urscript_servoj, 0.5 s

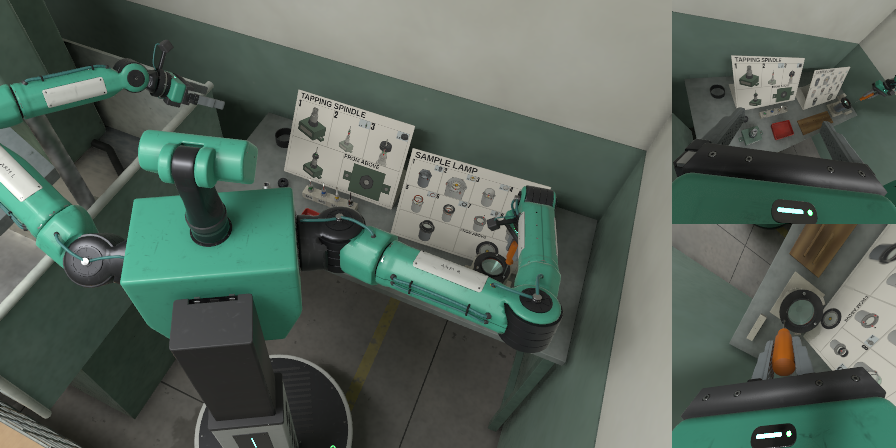R joints 81 128 -96 108 -90 77 -124, 168 -724 1087, -1 -1 -100, 97 24 -2, 25. L joints 126 44 -117 113 135 -28 173, 562 44 1345, 23 -78 -58, -85 -45 27, 110. Torso joints 790. Base. Camera -562 -188 2283, 59 -5 -81, -9 -100 -1
servoj([1.4214, 2.2408, -1.6749, 1.8850, -1.5621, 1.3407, -2.1727]) # right
rq_move(197) # right
servoj([2.1998, 0.7758, -2.0375, 1.9753, 2.3521, -0.4969, 3.0136]) # left
rq_move(0) # left
set_torso([0.790])
set_base([0.000, 0.000, 0.0000])

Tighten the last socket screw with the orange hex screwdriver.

servoj([1.4192, 2.2359, -1.6913, 1.8759, -1.5651, 1.3190, -1.0763]) # right
rq_move(255) # right
servoj([2.1966, 0.7743, -2.0412, 1.9780, 2.3481, -0.4890, 3.0133]) # left
set_torso([0.794])
